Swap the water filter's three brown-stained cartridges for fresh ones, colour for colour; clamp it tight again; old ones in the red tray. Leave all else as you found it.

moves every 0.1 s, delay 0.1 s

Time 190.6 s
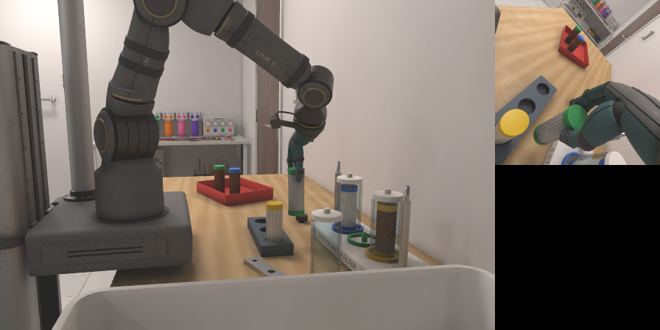C509 R529538467500600500498500600028t513519604i521560605m506560605e465455428

R534496477500523500500t504527491
R535496479500523500500
R537496481500523500500
R538496483500523500500
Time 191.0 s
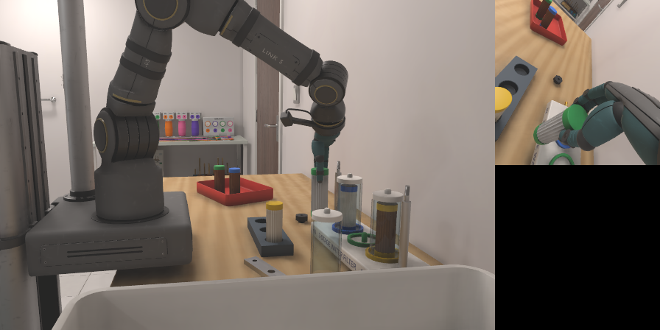C509 R540537459500600501526500597028t514519604i521560605m506559605e466456426

R539496484500524500500
R539496485499523500500
R536498486499521499500
R531500488500518499500
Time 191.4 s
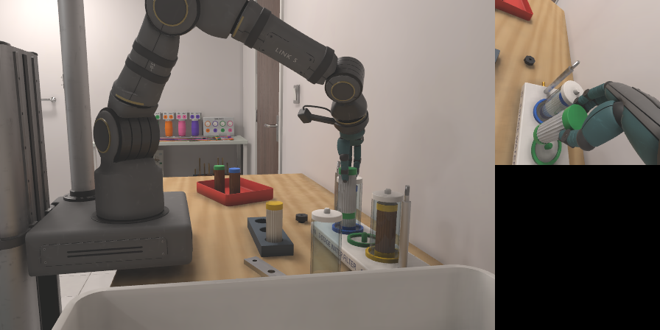C509 R554536453499600500552500585028t514519604i521560605m506559605e471458425

R521506492500513499500
R512510495
R505509499
R502505499500501500500
